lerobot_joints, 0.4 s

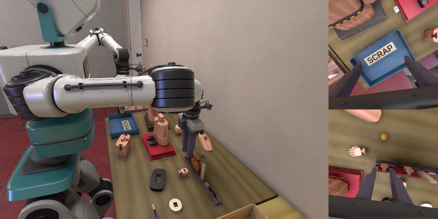R joints 99 31 -114 90 -81 71 55, 495 -160 59, -1 0 -100, 2 -100 0, 34. L joints 130 57 -125 139 -76 75 51, 297 218 157, 0 0 -100, -39 -92 0, 110. Torso joints 338. Base. Camera 199 -684 518, 31 86 -41, 94 -33 1
{"right_j1.pos": 98.7, "right_j2.pos": 30.8, "right_j3.pos": -114.2, "right_j4.pos": 89.7, "right_j5.pos": -81.3, "right_j6.pos": 71.0, "right_j7.pos": 54.8, "right_grip.pos": 27, "left_j1.pos": 129.8, "left_j2.pos": 56.6, "left_j3.pos": -125.1, "left_j4.pos": 139.0, "left_j5.pos": -76.1, "left_j6.pos": 74.5, "left_j7.pos": 50.9, "left_grip.pos": 86, "t1.pos": 337.9, "forward.pos": 0.0, "left.pos": 0.0, "turn_left.pos": 0.0}

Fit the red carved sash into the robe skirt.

{"right_j1.pos": 97.3, "right_j2.pos": 30.6, "right_j3.pos": -114.7, "right_j4.pos": 89.4, "right_j5.pos": -82.4, "right_j6.pos": 69.7, "right_j7.pos": 55.1, "right_grip.pos": 27, "left_j1.pos": 129.8, "left_j2.pos": 56.6, "left_j3.pos": -125.1, "left_j4.pos": 139.0, "left_j5.pos": -76.1, "left_j6.pos": 74.5, "left_j7.pos": 50.9, "left_grip.pos": 86, "t1.pos": 337.9, "forward.pos": 0.0, "left.pos": 0.0, "turn_left.pos": 0.0}
